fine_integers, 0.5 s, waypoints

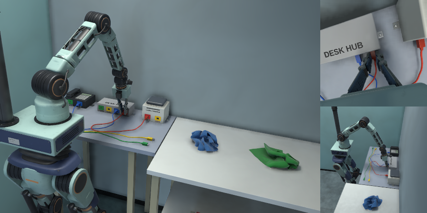R 590 -80 48, 26 2 -97, 0 -100 -2, 15. Base. Camera -881 -702 783, 89 24 -40, 28 -96 7
59015,-8028,4806,-30967,24,-4071,1495,0,0,0

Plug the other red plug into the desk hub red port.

58969,-8050,4926,-30958,16,-4189,3014,-66,-9,-3
